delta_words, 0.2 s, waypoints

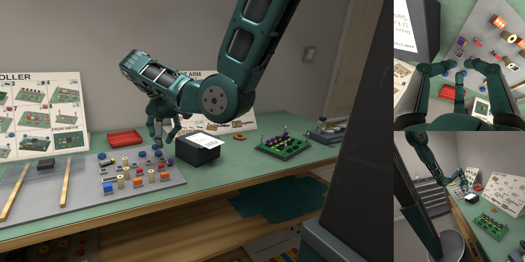R -103 280 627, -6 99 12, -89 0 -45, 23, tips 0 -20 152, 17 10 152, -17 10 152. Base. Camera 365, 1 36 93, 100 -3 0

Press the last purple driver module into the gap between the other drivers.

R right 8 down 14 near 7 tipnear 1 tipright 2 close 1t500501500i500500500m501500499 B500500500
